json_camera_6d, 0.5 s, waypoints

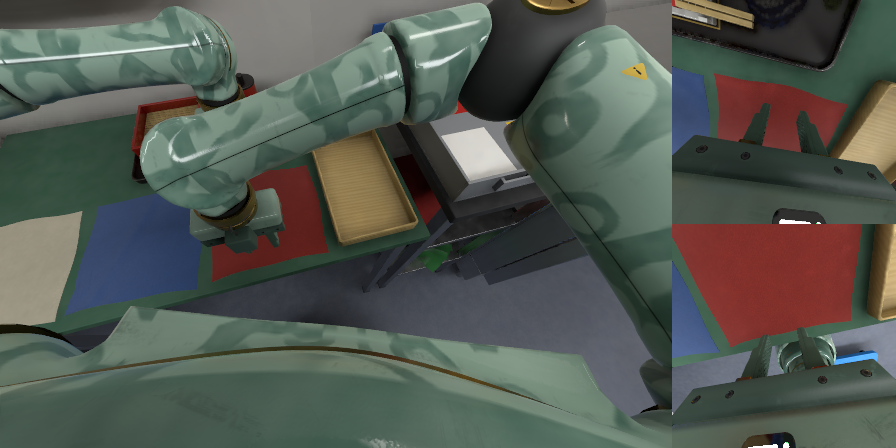R -133 34 398, 0 44 90, 97 -22 11, 37. L -180 -135 482, 0 45 89, 97 -23 11, 38. Base. Head 6 64. Camera 440, 0 -44 -90
{"right": {"position": [-0.133, 0.034, 0.398], "rotation": [-0.242, -0.871, 0.428, 0.970, -0.216, 0.109], "gripper": 0.037}, "left": {"position": [-0.180, -0.135, 0.482], "rotation": [-0.259, -0.862, 0.435, 0.966, -0.233, 0.115], "gripper": 0.038}, "base": [0.000, 0.000, 0.000], "head": [0.098, 1.120]}

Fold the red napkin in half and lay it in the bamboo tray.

{"right": {"position": [-0.134, 0.056, 0.447], "rotation": [-0.242, -0.872, 0.426, 0.970, -0.215, 0.111], "gripper": 0.037}, "left": {"position": [-0.181, -0.113, 0.529], "rotation": [-0.259, -0.864, 0.433, 0.966, -0.233, 0.113], "gripper": 0.038}, "base": [0.000, 0.000, 0.000], "head": [0.099, 1.118]}
